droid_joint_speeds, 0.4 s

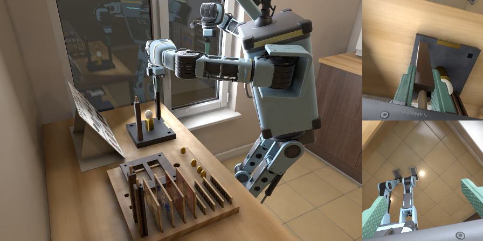R joints 114 67 -66 135 -66 108 -107, 300 -279 347, 0 0 -100, 0 -100 0, 110. L joints 108 -4 -91 57 91 -89 -88, 546 -53 211, 1 1 -100, -52 85 0, 21. Torso joints 476. Base. Camera 278 1229 757, 10 -87 -49, -99 -11 -1

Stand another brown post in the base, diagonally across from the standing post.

[0.00, 0.00, 0.00, 0.00, 0.00, 0.00, 0.00, 0.00, -0.04, 0.00, -0.01, 0.00, -0.03, 0.03, 0.00, 1.00, 0.000, 0.000, 0.000, 0.000]
